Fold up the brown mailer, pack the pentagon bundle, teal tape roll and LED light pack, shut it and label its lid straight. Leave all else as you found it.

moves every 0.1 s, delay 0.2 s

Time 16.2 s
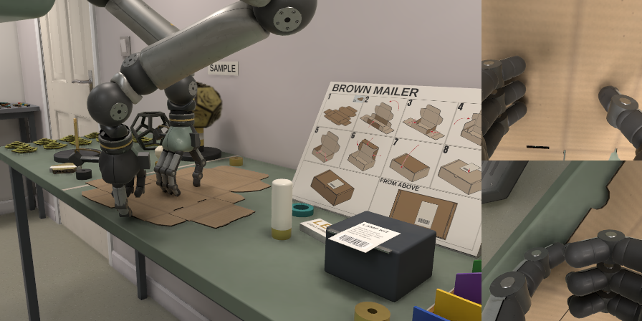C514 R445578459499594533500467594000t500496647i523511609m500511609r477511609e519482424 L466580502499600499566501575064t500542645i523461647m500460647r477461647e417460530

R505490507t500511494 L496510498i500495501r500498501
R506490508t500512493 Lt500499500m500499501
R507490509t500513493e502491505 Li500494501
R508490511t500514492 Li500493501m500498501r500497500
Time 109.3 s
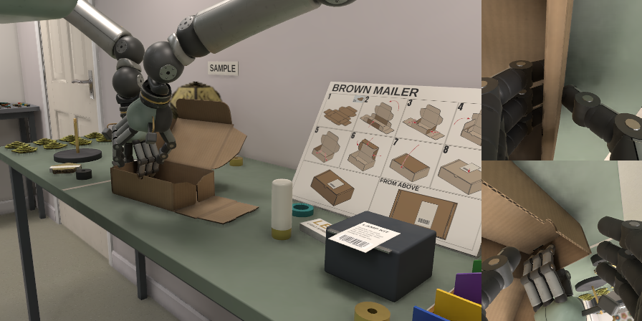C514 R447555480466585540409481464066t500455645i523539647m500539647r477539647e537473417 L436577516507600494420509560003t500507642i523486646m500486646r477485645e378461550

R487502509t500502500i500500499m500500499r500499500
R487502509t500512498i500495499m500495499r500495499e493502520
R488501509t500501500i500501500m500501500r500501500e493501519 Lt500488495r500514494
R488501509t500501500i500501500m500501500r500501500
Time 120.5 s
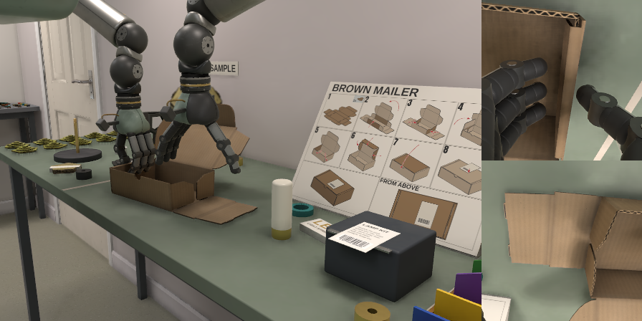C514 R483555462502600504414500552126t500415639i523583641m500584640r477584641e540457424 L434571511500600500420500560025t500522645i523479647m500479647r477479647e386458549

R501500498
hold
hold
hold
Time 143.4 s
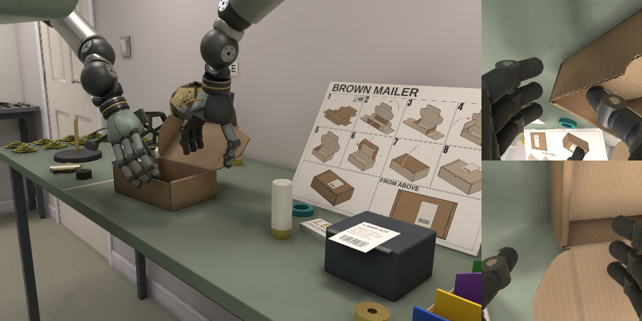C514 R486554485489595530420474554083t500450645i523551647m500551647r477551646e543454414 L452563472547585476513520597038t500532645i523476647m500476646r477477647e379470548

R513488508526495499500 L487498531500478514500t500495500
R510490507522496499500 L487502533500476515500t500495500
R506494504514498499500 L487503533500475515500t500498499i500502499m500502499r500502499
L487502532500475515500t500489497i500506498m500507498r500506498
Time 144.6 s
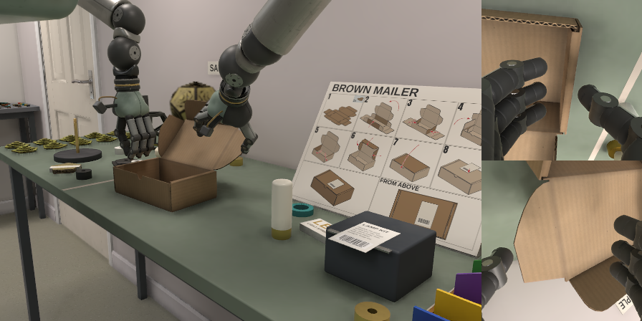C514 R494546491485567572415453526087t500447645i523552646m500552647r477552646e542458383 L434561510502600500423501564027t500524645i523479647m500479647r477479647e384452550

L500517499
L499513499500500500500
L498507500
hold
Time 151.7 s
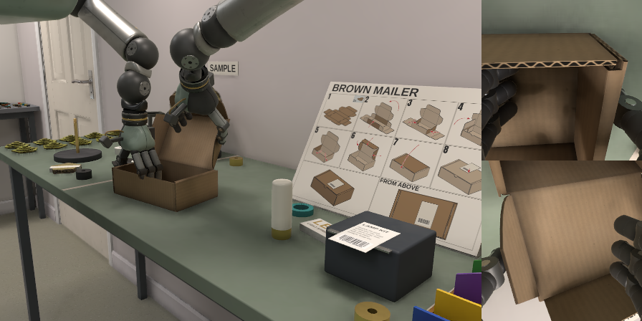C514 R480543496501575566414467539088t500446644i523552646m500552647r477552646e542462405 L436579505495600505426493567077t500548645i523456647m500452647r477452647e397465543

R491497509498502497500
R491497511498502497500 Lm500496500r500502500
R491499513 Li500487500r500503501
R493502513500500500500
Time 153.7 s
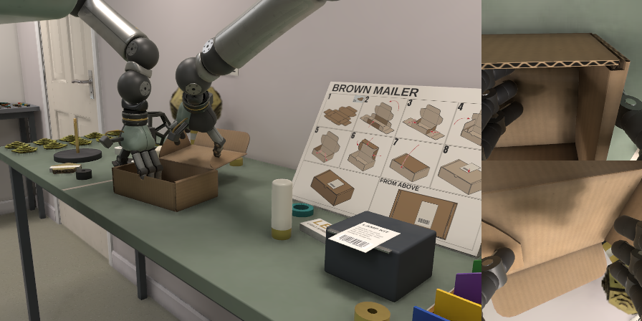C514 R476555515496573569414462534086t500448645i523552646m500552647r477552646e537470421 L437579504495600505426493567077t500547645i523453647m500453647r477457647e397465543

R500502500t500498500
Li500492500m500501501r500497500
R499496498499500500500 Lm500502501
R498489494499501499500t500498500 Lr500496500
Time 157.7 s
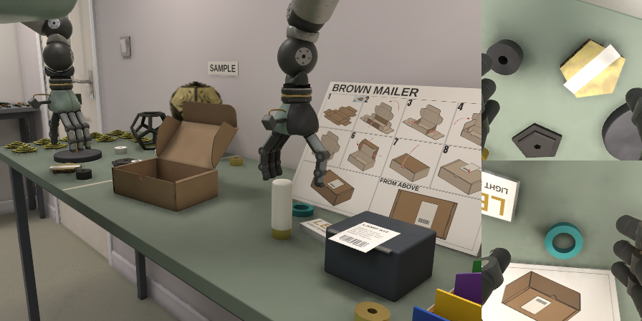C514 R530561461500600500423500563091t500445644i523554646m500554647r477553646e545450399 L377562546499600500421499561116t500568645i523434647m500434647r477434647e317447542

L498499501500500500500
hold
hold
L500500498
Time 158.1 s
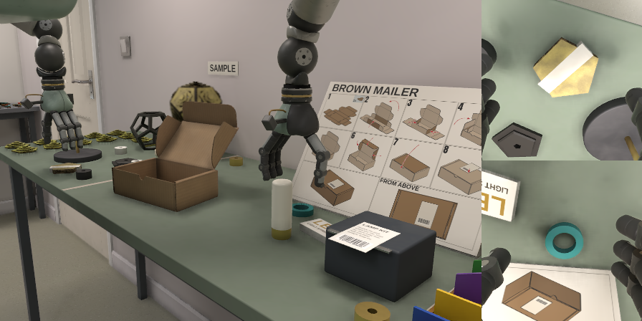C514 R530561461500600500423500563091t500445644i523554646m500554647r477553646e545450399 L372562550500600500421500561116t500568645i523434647m500434647r477434647e312447539

hold
R500500498 L500500498
L500500498
hold
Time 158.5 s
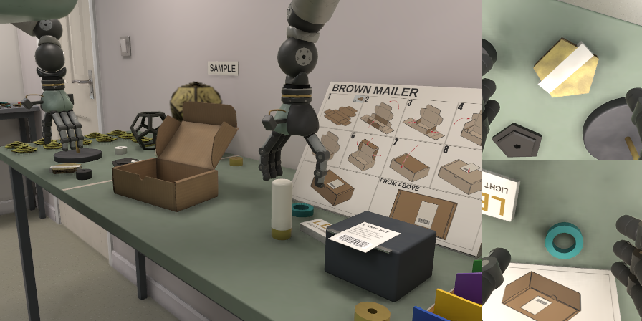C514 R530561461500600500423500563091t500445644i523554646m500554647r477553646e545450399 L372562550500600500421500561116t500568645i523434647m500434647r477434647e312447539

hold
hold
R505512505t500505500i500496500m500497500r500496500 L501512502500502500500t500496500i500503500m500503500r500502500
R509524512t500506500i500495500m500493500r500494500 L502525505500505500500t500495500i500504500m500504500r500504500
R510530514i500494500m500490500 L502531507500505500500i500504500m500504500
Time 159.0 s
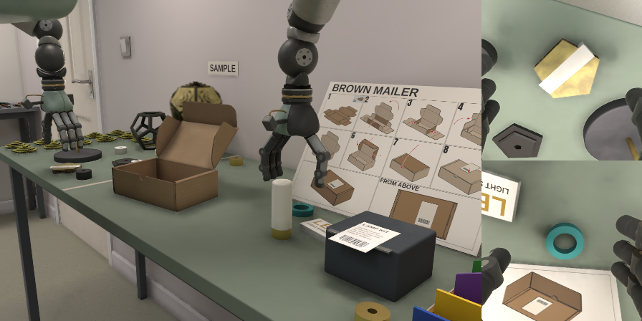C514 R531561460500600500423500563091t500445644i523554646m500554647r477553646e545450399 L372562550500600500421500561116t500568645i523434647m500434647r477434647e313447539

R509529512i500494500m500495500r500494500 L502529506500504500500t500497500i500504500m500504500r500504500
R505523506500500500500i500495500m500495500r500495500e497510517 L501523502500503500500i500504500m500504500r500504500
R501517501t500502500i500495500 L500516499t500498500i500504500m500504500
R499512499t500503500m500498500 L499511498t500498500r500503500
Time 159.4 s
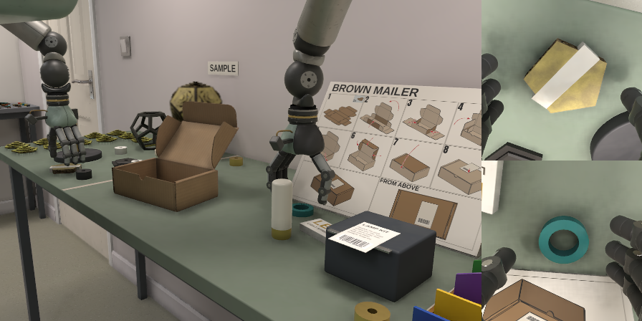C514 R535573466500600500423500563078t500450644i523548646m500546647r477548646e543456407 L373574553500600500425500566107t500563645i523439647m500438647r477439647e319452543

R499510498t500504500 L499509498t500497500
R500505499t500501500r500499500 L500505499t500498500i500501500r500501500
R500503499t500504500i500498500m500498500r500497500 Lt500500499
Rt500504500
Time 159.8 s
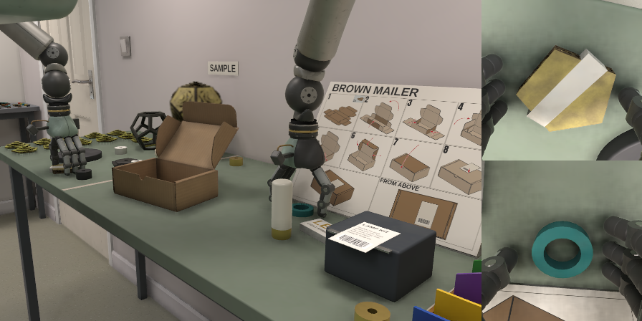C514 R535579467500600500423500563074t500452644i523543646m500543646r477544646e543458410 L372580552500600500426500567101t500561645i523442647m500442647r477442647e321454543

Rt500503500i500500501m500500501r500500501 Lt500496500i500502500m500502500r500502500
R501502498i500498501m500498501r500498501 Lt500495501i500503500
R501501498t500504501i500495501m500495501r500495501 L500500500m500503500
R501500498500501500500t500507500i500491500m500491500r500491500 L500499500t500495501r500503500
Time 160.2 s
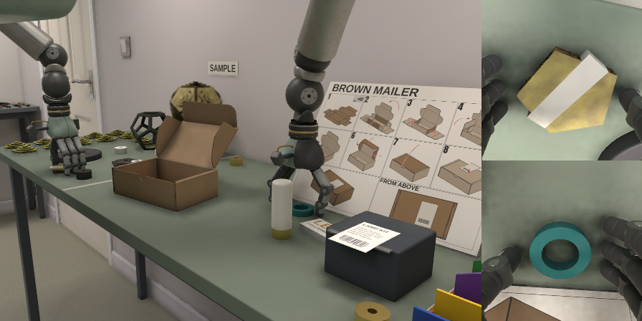C514 R535579467499600501422499563070t500455644i523542646m500542646r477543646e543459410 L372580552500600499426501567101t500561645i523442647m500442647r477442647e321454543

R501500498t500510500i500488500m500488500r500488500 Li500503500m500503500
Rt500512500i500488500m500488500r500488500 L500499499t500495500
Rt500512500i500488500m500488500r500488500 Lm500502500r500502500
Rt500512500i500488500m500488500r500488500 Lt500496500i500502500m500502500r500502500
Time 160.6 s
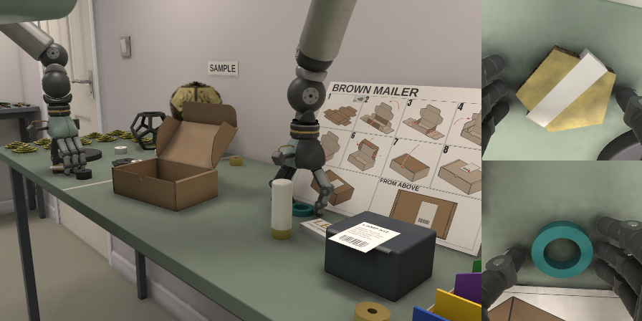C514 R535579467499600501423498564059t500460645i523536647m500536647r477536647e543458409 L372580553500600500426500567096t500558645i523445647m500444647r477444647e321454544

Rt500501500i500500499m500499500r500499500 Lt500497500i500502500m500503500r500503500
Rt500502499i500502499m500497499r500502499 Lt500497500i500503500
Rt500503499 Lt500497500m500503500r500503500
Rt500506499i500498500m500494499r500499500 Lt500497500i500503500
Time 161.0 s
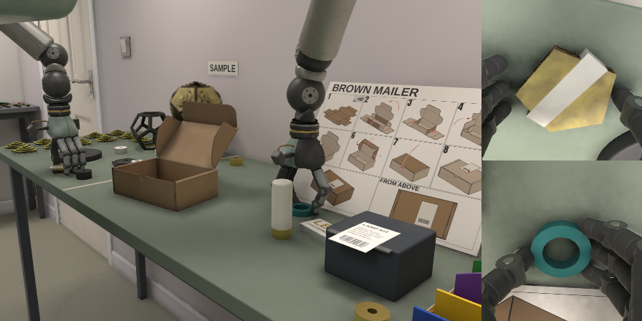C514 R535579467499600501423499564046t500467645i523524647m500531647r477524647e543458409 L372580553500600500426500567090t500555645i523447646m500446647r477446647e321454543

Rr500498500 Lt500497500m500503500r500503500
Lt500497500i500503500
Lt500497500m500503500r500503500
Lt500497500i500503500
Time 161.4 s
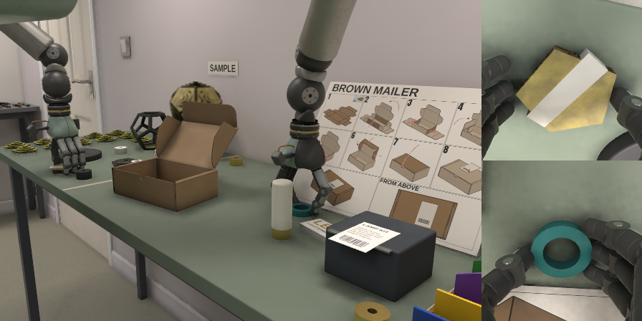C514 R535579467499600501423499564046t500467645i523525646m500531647r477526646e543458409 L372580553500600500426500567084t500552645i523450646m500449646r477449647e321454543

L500499500t500497500m500503500r500503500
Lt500501500m500502500r500501500
Lt500498500i500505500m500505500r500504500
Lt500502500i500508500m500501500r500507500
Li500510500r500510500
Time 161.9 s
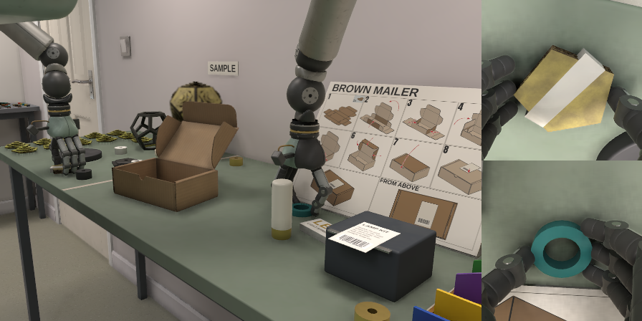C514 R535579467499600501423499564046t500468645i523525646m500531647r477526646e543458409 L373580553500600500426500567080t500550645i523453646m500452646r477452647e321454543

Li500511500r500512500
Lt500497500i500500501m500502500r500500501
Lt500492500i500499500m500505500r500499500
L499499499i500499500r500498500
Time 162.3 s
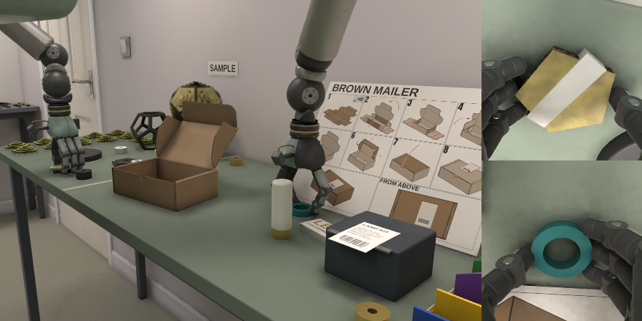C514 R535579467499600501423499564046t500468645i523525646m500531647r477526646e543458409 L373580553500600500426500567081t500551645i523463646m500452646r477462647e321454543

Lr500501500
Lm500506500r500501500
Lm500507500
L500498499i500501500
L500496499
L500493500
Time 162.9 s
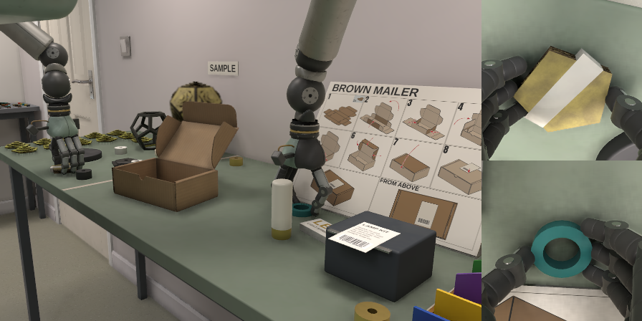C514 R535579467499600501423499564046t500468645i523525646m500531647r477526646e543458409 L372580553500600500426500567076t500547645i523462647m500453646r477461647e321454543

L500489500
L500482499
L499475499
L499472499
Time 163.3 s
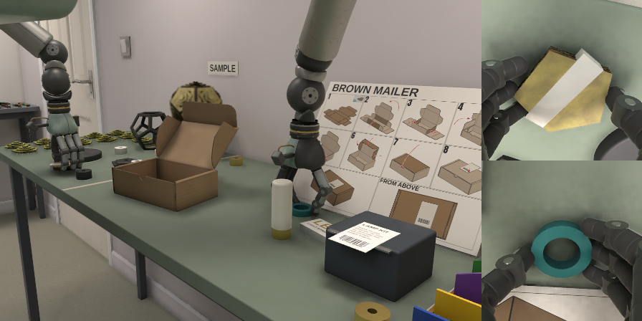C514 R535579467499600501423499564046t500468645i523525646m500531647r477526646e543458409 L373577553500600500426500567076t500547645i523462647m500453646r477461647e320453543

L500475499
L500483499
hold
hold
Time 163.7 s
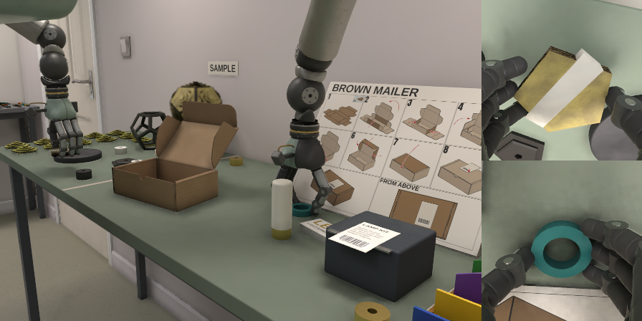C514 R535579467499600501423499564046t500468645i523525646m500531647r477526646e543458409 L372567553500600500426500567076t500547645i523463647m500453646r477461647e315449541

hold
L506496495
L514492489
L525486481501499500500
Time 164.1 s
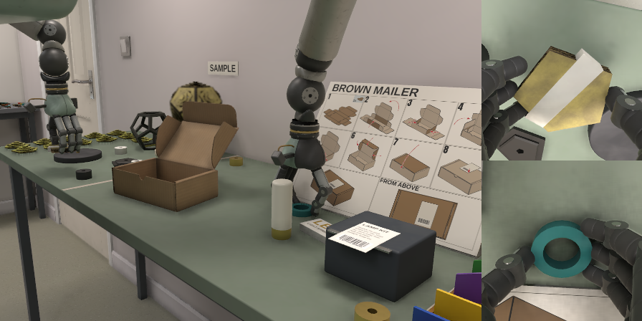C514 R535579467499600501423499564046t500468645i523525646m500531647r477526646e543458409 L372565553500600500426500567076t500547645i523463647m500453646r477461647e315449540

L533483475500498500500
L539484471500498500500
L541489470e540501518
R499499499 L542494469500499500500e549501518
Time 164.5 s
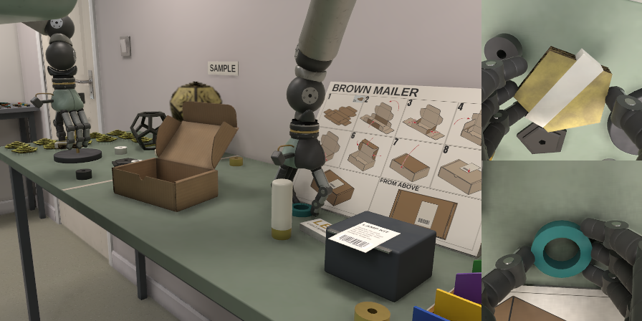C514 R535579467499600501423499564046t500468645i523525646m500531647r477526646e543458409 L382560546500600500425500566076t500547645i523463647m500453646r477461647e320448544

R499497499 L542496470e552504515
R500494499 L543498470500499500500
R500490499 L543499469
R499482499 L542498469499499500500
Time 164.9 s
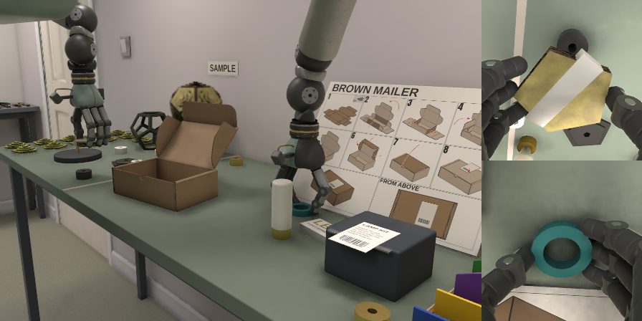C514 R535579467499600501423499564046t500468645i523525646m500531647r477526646e543458409 L401557533500600500424500565076t500547645i523463647m500453646r477461647e340449551

R499475499 L542498469
R499470500 L542498469500499499500e557506496
R497469500 L542499470e555505493
R491473500500499500500 L543498470500499500500e556504489
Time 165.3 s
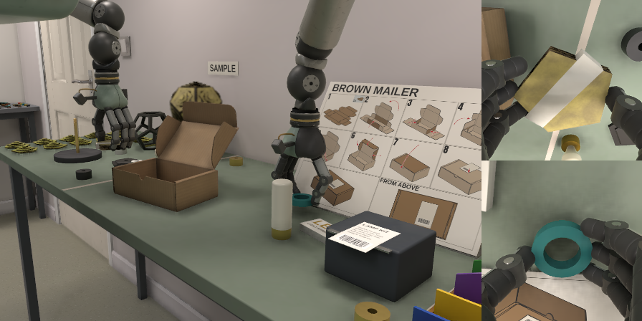C514 R535571466499600501423499564046t500468645i523525646m500531647r477526646e544455406 L420557520500600500423500564076t500547645i523463647m500453646r477461647e363453553

R484479499 L542498469e558493486
R475486498 L541498470500499499500e555492482
R469490498 L540499472500499499500
R466492498e499499511 L535506474
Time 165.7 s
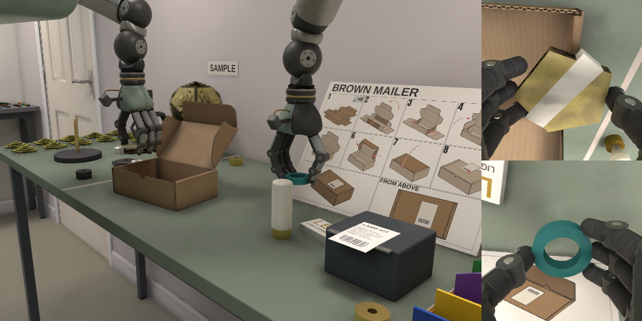C514 R532560466499600501423499563046t500468645i523525646m500531647r477526646e545450403 L439556507499600500422500563076t500547645i523463647m500453646r477461647e389453549

R466492498499499499500e499499514 L528515480500499500500
R465492498e499500514 L516528488
R465492499500499500500e499501513 L506537495
R466493499e498502515 L500535499
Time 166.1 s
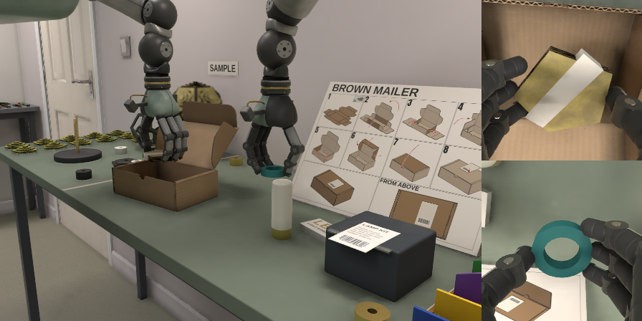C514 R518557465500600500422500563046t500468645i523525646m500531647r477526646e544449406 L456559497499600500421499561076t500547645i523463647m500453646r477461647e407456540

R468493498e498501516 L499528500e497523495
R475494498 L499520500
R483496499 L498514500500500499500
R491498499 L499508500
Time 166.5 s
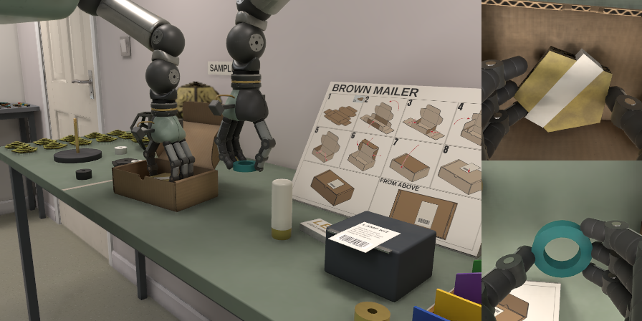C514 R504554464500600500422500562046t500468645i523525646m500531647r477526646e544450412 L457574495499600500421499561076t500547645i523463647m500453646r477461647e409466536

L499505500
hold
hold
L498500500
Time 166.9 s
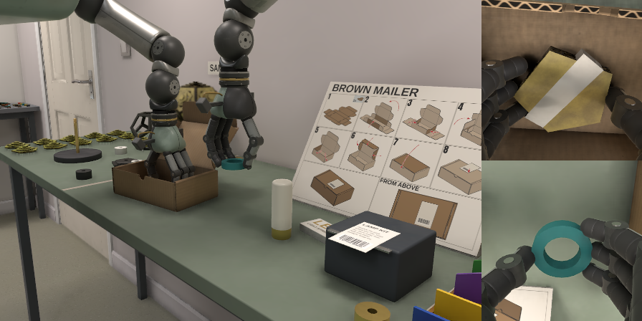C514 R500553464500600500422500562046t500468645i523525646m500531647r477526646e543450414 L457579495500600500421500561076t500547645i523463647m500453646r477461647e408469535

hold
hold
hold
R499499500
